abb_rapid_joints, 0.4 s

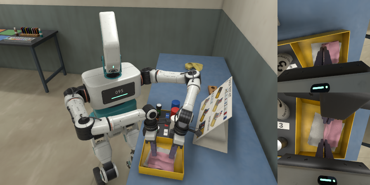R joints 96 5 -90 90 -95 88 -145, 454 55 44, 19 2 -98, 76 -64 13, 5. L joints 106 34 -107 88 -69 74 99, 512 125 44, 0 -20 -98, 76 -64 13, 5. Torso joints 280. Base. Camera 991 -317 888, -73 38 -57, 47 88 -1
T_ROB_R: MoveAbsJ [95.6,5.1,-90.3,90.1,-95.2,87.8,-145.0], vmax, fine, tool0;
T_ROB_R: g_MoveTo 4.8;
T_ROB_L: MoveAbsJ [105.6,33.6,-107.0,87.6,-69.1,73.7,99.1], vmax, fine, tool0;
T_ROB_L: g_MoveTo 4.6;
Set_torso [280.3];
Set_base [0.0,0.0,0.0];

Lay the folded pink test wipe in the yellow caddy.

T_ROB_R: MoveAbsJ [95.3,4.5,-91.9,90.6,-97.1,87.5,-144.4], vmax, fine, tool0;
T_ROB_R: g_MoveTo 0.0;
T_ROB_L: MoveAbsJ [104.6,34.6,-107.1,89.0,-70.8,70.9,99.3], vmax, fine, tool0;
T_ROB_L: g_MoveTo 0.0;
Set_base [-0.2,0.0,0.0];
